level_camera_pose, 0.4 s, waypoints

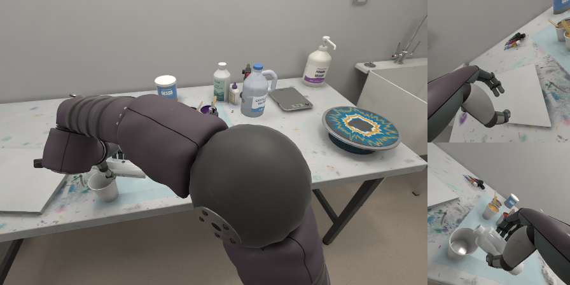R -288 472 430, -2 98 18, -10 -19 98, 43, tips 16 11 140, 21 69 140, 4 68 141, -13 67 136, -27 65 121. L -619 418 406, 1 100 0, 41 0 -91, 39, tips 15 -15 139, 24 -69 140, 6 -69 140, -9 -32 71, -22 -32 62. Camera 625, 0 66 75, 100 0 0
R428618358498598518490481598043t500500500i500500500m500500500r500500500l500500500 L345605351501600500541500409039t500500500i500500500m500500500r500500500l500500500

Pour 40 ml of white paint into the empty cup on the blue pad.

R428615358486597518493480598028t501529494i499485495m500492497r500496499 Lm500499500
